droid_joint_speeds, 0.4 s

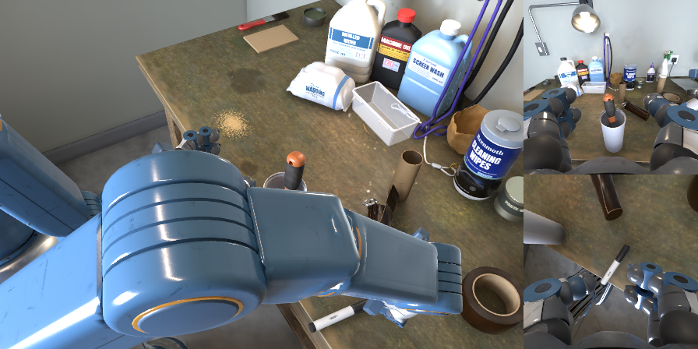R joints 3 36 -19 94 23 44 34, 531 -255 148, 19 36 -91, 38 -89 -27, 32, tips 0 -28 106, 15 27 108, -15 27 108. L joints -84 50 -32 147 58 -73 92, 396 -21 282, 100 5 -4, 5 -100 1, 80, tips 0 52 116, 15 -50 117, -15 -50 118. Torso joints 277. Camera 223 -433 779, 33 56 -76, 87 -50 0

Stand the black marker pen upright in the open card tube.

[-0.65, 0.48, -0.59, -0.18, -0.23, -0.12, 1.28, 0.70, 0.000, 0.002, -0.001, 0.000, -0.003, 0.000, 0.000, -0.003, 0.000, 0.00, 0.00, 0.00, 0.00, 0.00, 0.00, 0.00, 0.30, 0.000, 0.000, 0.000, 0.000, 0.000, 0.000, 0.000, 0.000, 0.000, 0.000]
